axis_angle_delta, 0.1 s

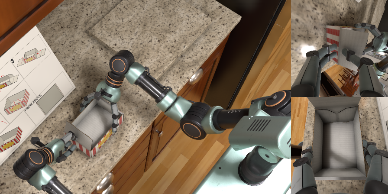R 576 -12 971, -4 60 -80, 100 6 -1, 120, tips 0 -76 145, 12 61 147, -12 62 147. L 569 124 998, 4 -72 -70, 4 -70 72, 11, tips 0 14 145, 12 -14 147, -12 -14 147. Base. Camera 86 456 2425, 25 -39 -89, -77 -63 6

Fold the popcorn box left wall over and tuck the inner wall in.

right position: 0.1 0.4 -0.1; rotation: 0.63 -0.77 -0.13 0.5; gripper: 10.5; thumb: 0.0 1.3 0.5; index: 0.0 -1.1 0.2; middle: 0.0 -1.1 0.2
left position: 0.1 -0.6 -0.9; rotation: -0.76 0.39 -0.53 0.1; gripper: 1.2; thumb: 0.0 0.1 0.1; index: 0.0 0.0 0.0; middle: 0.0 0.0 0.0
base: 0.0 0.0 0.0
